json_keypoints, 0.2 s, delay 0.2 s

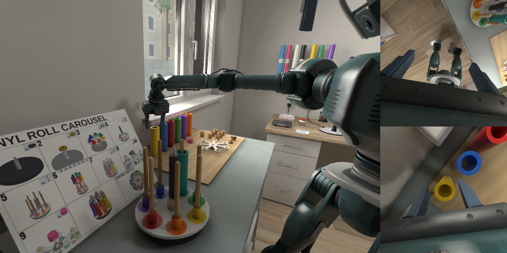R 564 -552 159, 3 -29 -96, -99 -12 1, 58. L 400 114 503, 0 0 -100, 0 -100 0, 110. Base. Camera 699 343 426, -31 -91 -29, -95 32 4
{"right": {"points": [560.7, -516.8, 273.8, 602.7, -547.6, 158.9, 525.5, -556.7, 159.4]}, "left": {"points": [400.3, 114.4, 622.8, 400.4, 49.3, 502.8, 400.3, 179.3, 502.8]}, "base": [0.0, 0.0, 0.000]}

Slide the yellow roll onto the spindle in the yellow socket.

{"right": {"points": [560.5, -517.1, 247.5, 602.6, -547.9, 132.6, 525.4, -557.0, 133.1]}, "left": {"points": [400.6, 114.5, 622.7, 400.7, 49.5, 502.7, 400.6, 179.5, 502.7]}, "base": [-0.1, 0.1, 0.000]}
